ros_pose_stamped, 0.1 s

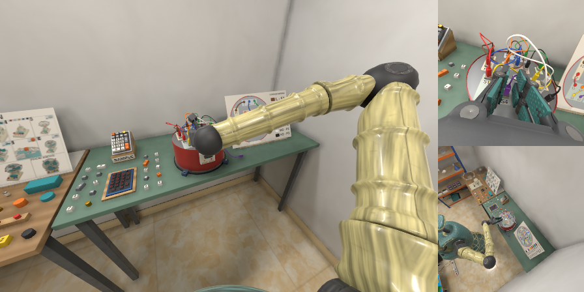R 688 -104 181, 92 2 -40, 2 -100 0, 17. Base. Head -18 34. Camera 135 -28 490, 79 -26 -56, -31 -95 0
pose: {position: {x: 0.6883, y: -0.1044, z: 0.1807}, orientation: {x: -0.836, y: -0.007, z: -0.548, w: 0.005}}
gripper: {position: 0.0170}
base: {forward: 0.0000, left: 0.0000, turn_left: 0.000}
head: {pan: -0.313, tilt: 0.593}

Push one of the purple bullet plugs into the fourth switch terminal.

pose: {position: {x: 0.6676, y: -0.1043, z: 0.1975}, orientation: {x: -0.846, y: -0.014, z: -0.533, w: 0.011}}
